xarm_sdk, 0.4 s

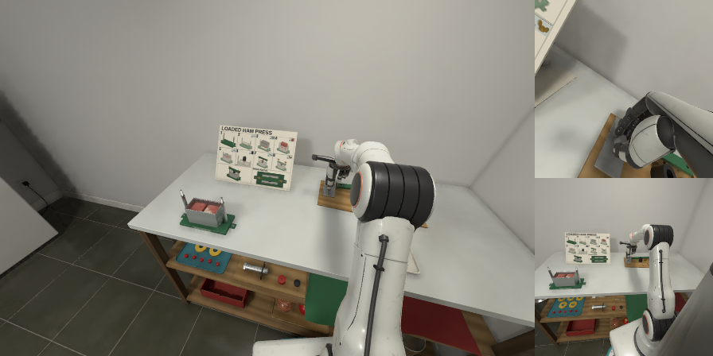R 763 -202 42, 0 0 -100, 93 -38 0, 14, tips 22 46 177, 33 80 178, 9 82 179, -14 57 94, -31 56 84. Base. Camera 30 151 625, 81 -4 -59, -5 -100 0
arm.set_servo_cartesian([762.6, -202.4, 42.4, 179.8, -0.1, 67.8])
arm.set_gripper_position(86)
arm.move_thumb(21.6, 46.1, 177.0)
arm.move_index(33.4, 80.4, 178.4)
arm.move_middle(9.1, 81.9, 178.6)
arm.move_ring(-13.9, 57.3, 93.6)
arm.move_little(-30.6, 55.5, 84.5)
base.move(0.0, 0.0, 0.0)

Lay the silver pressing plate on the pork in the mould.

arm.set_servo_cartesian([762.4, -202.3, 41.7, 179.8, -0.2, 67.8])
arm.set_gripper_position(0)
arm.move_thumb(22.1, 54.7, 174.5)
arm.move_index(32.8, 74.7, 176.9)
arm.move_middle(9.0, 78.0, 176.5)
arm.move_ring(-13.9, 57.3, 91.1)
arm.move_little(-29.6, 56.0, 82.0)
base.move(0.2, 0.1, 0.0)
